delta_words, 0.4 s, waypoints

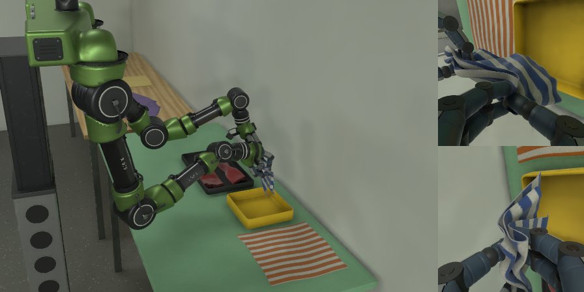R 199 798 1503, 56 73 39, -71 67 -22, 0, tips 0 -6 142, 12 9 145, -12 8 145. L 173 798 1606, 42 71 -57, -14 67 73, 0, tips 0 4 143, 12 -8 145, -12 -7 146. Base. Camera 1014, 1 43 90, 100 -3 0

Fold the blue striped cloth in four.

R right 8 up 5 away 1 tipnear 6 cw 2 tipleft 11t500509496i500491497m500492497 L right 3 up 4 away 3 tipaway 0t500491496i500507497m500509496 B500500500
